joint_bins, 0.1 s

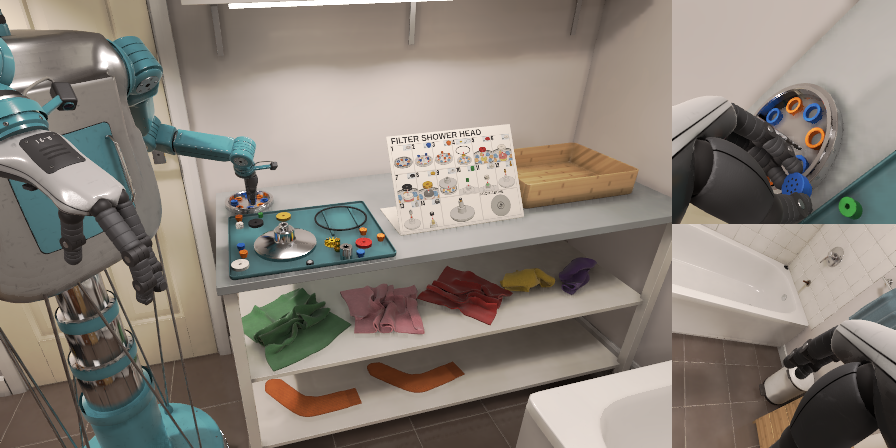R joints 66 32 -34 107 43 -109 39, 524 -216 1229, 0 0 -100, 100 0 0, 96, tips 15 -12 123, 21 106 124, 4 106 125. L joints -46 21 41 109 8 -91 108, 16 595 864, 0 -1 -100, 68 -73 1, 15, tips 16 -33 124, 23 -63 125, 6 -62 125. Torso joints 431. Base. Camera 898 -427 1465, -43 77 -47, 88 48 -3

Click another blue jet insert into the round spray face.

128 128 128 128 128 128 128 255 128 128 128 128 128 128 128 128 128 130 136 134 107 134 140 121 0 128 127 127 128 128 128 128 129 128 128 128 128 128
